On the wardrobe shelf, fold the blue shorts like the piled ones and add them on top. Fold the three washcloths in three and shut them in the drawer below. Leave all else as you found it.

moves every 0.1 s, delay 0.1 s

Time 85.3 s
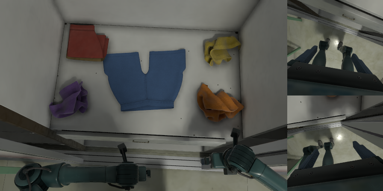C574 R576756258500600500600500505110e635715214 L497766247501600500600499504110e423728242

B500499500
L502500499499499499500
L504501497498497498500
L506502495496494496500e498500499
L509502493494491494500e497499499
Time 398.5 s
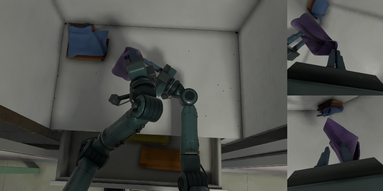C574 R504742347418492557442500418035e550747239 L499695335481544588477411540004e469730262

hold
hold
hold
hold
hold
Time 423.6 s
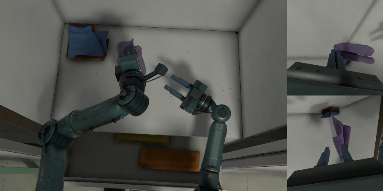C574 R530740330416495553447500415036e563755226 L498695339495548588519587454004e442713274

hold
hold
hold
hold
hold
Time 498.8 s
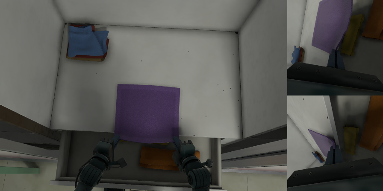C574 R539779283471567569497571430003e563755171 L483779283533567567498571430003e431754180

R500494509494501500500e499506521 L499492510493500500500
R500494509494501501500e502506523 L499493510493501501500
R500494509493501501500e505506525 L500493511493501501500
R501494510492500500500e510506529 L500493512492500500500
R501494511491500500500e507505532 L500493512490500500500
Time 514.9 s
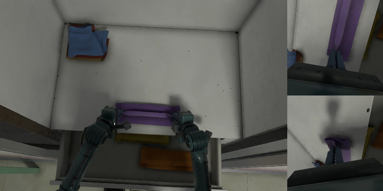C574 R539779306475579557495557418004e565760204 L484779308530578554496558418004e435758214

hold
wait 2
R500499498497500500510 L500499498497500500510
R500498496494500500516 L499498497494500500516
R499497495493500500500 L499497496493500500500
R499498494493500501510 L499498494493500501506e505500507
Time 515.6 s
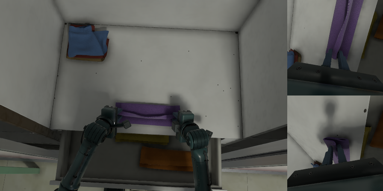C574 R539778305475582552495553415019e564760205 L484778307530581550496553415020e436758216

R499498493492500501500 L499499492492500501500
R500499491492500500506 L500499492492500500505
R500500490491500500500 L499500491491500500500
R500500489491500501505 L499500489491500501505
R500500489491500501500 L500500488491500501500
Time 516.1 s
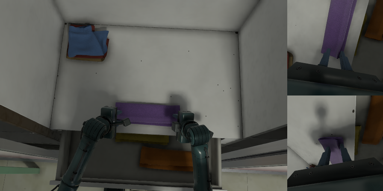C574 R539778300474588539495539408035e563760209 L484778303530588537496540408035e437757219

R499499489492500500508 L500500488492500501508
R499499489494500500500 L499499489493500500500
R499498490495500500508e502500500 L499498490495500500508
R499498490496500501500 L500497490496500500500
R500497491497500500500 L500497491497500500500
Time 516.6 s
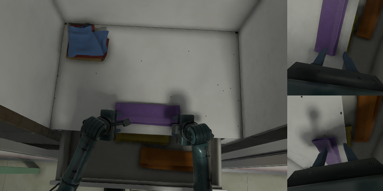C574 R539777295474592529495528404052e563759211 L484777297529592526495529404052e438757221

R500498494498500500500 L500498494
R500499498499500500500
hold
R500500500
R500499500500499500500 L500500501499499500500
R500498502501494498500 L500499502498494499500
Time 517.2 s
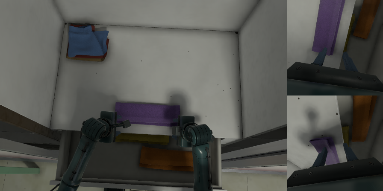C574 R539777293474593526495526404052e563759211 L484776295529593524495526404052e438757220

R501497505503490496500 L500497504498488497503
R501496506504487495500 L500496505498485496500
R501496505504486495503 L500495505497485496500
R501496505503486495500 L501496505497485497500e516502499
R501497505503487495500 L500497506497484497500
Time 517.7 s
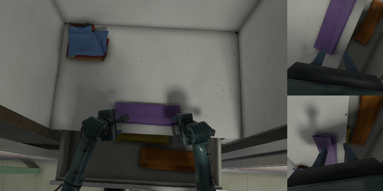C574 R539775295475593527513530406054e567759214 L484775297529592526515522404055e442758220

R501497506504487495500 L501498505497485496500
R501498505504487495500 L500497505497485496500
R501498505504486495500 L500497505498485497500
R501498506504486495503 L501498505498485497503
R501498505503487495500 L500499505497485496500
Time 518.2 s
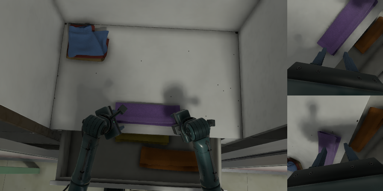C574 R539774297478594527539534414055e572757218 L484773300528592529543515411055e449758220

R501499505503487495500 L500499505497485496500
R501500505503487495500 L500499505497485497500
R501500505504487495500 L501499505497485497500
R501499505504486495500 L501500505497486496500e507499502
R501500505504486495500 L500500505498486496500e500499503
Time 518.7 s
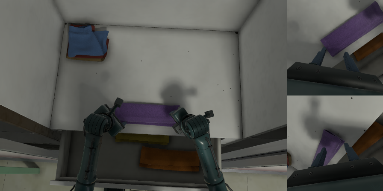C574 R540773300481594528561534429058e577756222 L484773302525592531567507426058e456758220

R501501505503487495500 L500501505498485497500e501499503
R501501505503487495497 L500501505497485497500e502499503
R501501506504486495500 L501501505497485496500e504499503
R501501506504486495500 L500501505497485496497e501499503
R501501505504487495500 L501502505497485496500e498499504
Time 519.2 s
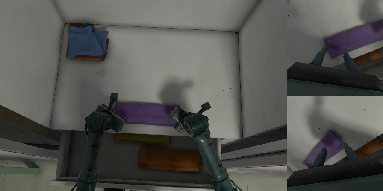C574 R540774303483594530580531449055e582754225 L484773305523592533584498446058e457758222

R501502505503487495500 L500502506497485497500e496499505
R501503505503487494500 L500503505497485497500e500499504
R501503505504487494500 L500503505497486497500e501499503
R501503505504486495500 L501503505497486496500e504499502
R501504505503486495497 L500503505497485496500e503499502
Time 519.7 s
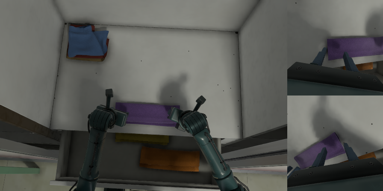C574 R541775305485593533593525472055e587751227 L484775308520592533595489471055e457757224

R501504505503487495500 L500504505498485496500e504500502
R501504505503488495500 L500504505498486497500e501500503
R501502503502492497500 L501503503498491498500e500499503
hold
L500500500
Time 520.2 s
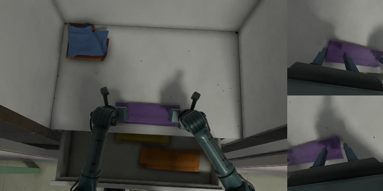C574 R541777308486593535598517494052e590749229 L484776310518592534598482495055e458757225

hold
hold
hold
R499503500 L500504499
R499507500 L499507498
R498509500 L499509498
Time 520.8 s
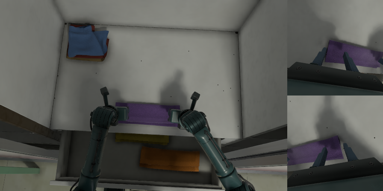C574 R541777308485593535598518494052e590749229 L484777310518592533598482496055e458757225

R499509499 L499509499
R499508499 L499509498
R499508500 L498509498
R498508500 L499509498
R498508500500500500495 L499508499500500500493
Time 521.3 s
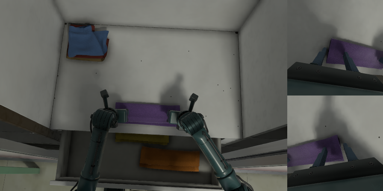C574 R540782307485593535598518494052e590750228 L484782309518592533598482496055e457758222

R498505500501500501500 L501505499500500499500
R497502500501500502491 L502502500500500498493
R497501500500500502500 L503500500500500498500
R497501500500500502494 L503500500500500498494
R497501500500500503500 L503501500500500497500
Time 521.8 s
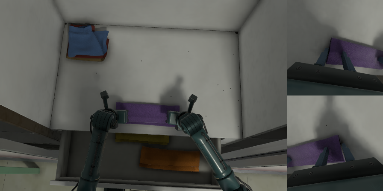C574 R539783308483592535598520494039e589751227 L484784309520592534598480495039e457758221

R498502500500500502494 L503501499500500497495
R496502500500500502500 L504500499500500498500
R497502501500500502494 L503500500500500498494e495500501
R496502500500500503500 L503501500500500498500e494500502
R497502500500500502495 L503501500500500498495
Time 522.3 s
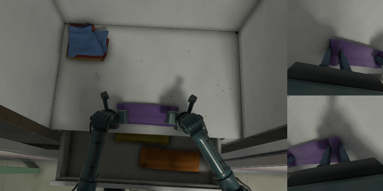C574 R537784308479591536597525494026e589751226 L486784309525591534597476495026e456758221

R496502500500499502500 L504501500499500498500
R497502500500500502500 L503501500499500497500
hold
hold
hold
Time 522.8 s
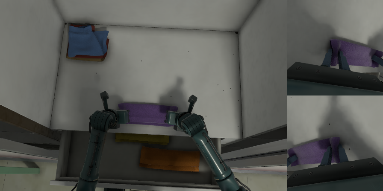C574 R536783308476590536596528494021e588752225 L487784309528590533596472496021e456758221

R499502500499499500490 L500501500500500500490
R499502500499499500490 L500501500500500500490
R499502500500500500490 L500501500500500500492
R500502500500500500493 L500501500500500501493
R500503500500500500493 L500501500500500501494
R500503500499500500494 L499502501500500500495
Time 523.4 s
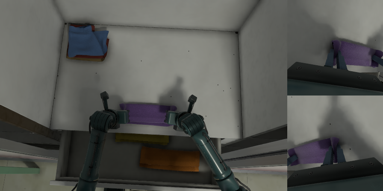C574 R536783308475590536596528495012e588752226 L488784308528590534596472495011e456758220

R500503500499500499494 L499502501500500500495
R500504500499500499495 L499502500499500500495
hold
R500503499500500500500
L500502501500500501500
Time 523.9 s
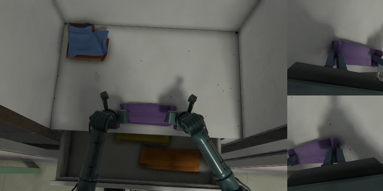C574 R536783308476590536596528495011e588751226 L488783308528590533596471495010e456758221

hold
L499502500
hold
hold
R500499499 L499497500
R500495499500500499500 L499493500500500501500
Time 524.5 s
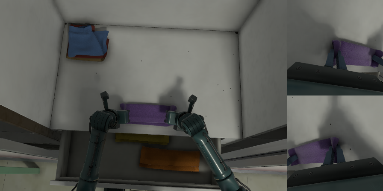C574 R536783308475590536596528495011e588752225 L488783308528590533596472495010e456758221

R500491499 L499490500501500501500
R500489498500500498500 L498488500501499501500
R499489498 L498488500501499501500
R497489496501501499500 L498489499501500501500
R495489493502501499500 L495489495502500501500
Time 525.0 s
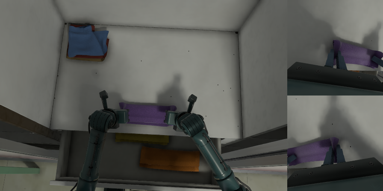C574 R535778307477590536596527495010e588751227 L487778308526590535596473496010e456758221

R492488489502500498500 L491488490502499502500
R487488484502500498500 L487488483502498502500
R483489479502500498500 L484489477502499502500
R481491477502500498500 L481492474502499501500
R480493477502500498500 L480495474502499501500
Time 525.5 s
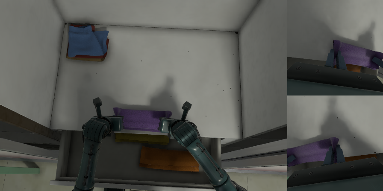C574 R529772298480589540597524495010e587753224 L481772300523589539597476496010e453759216

R480497477501500498500e493504494 L480498476501499502500
R480500476500499498500 L480500476
R479501476499499498500 L479501476499500502500
R477502476499500498500 L477503475
R475504475499500498500 L476505475499500502500
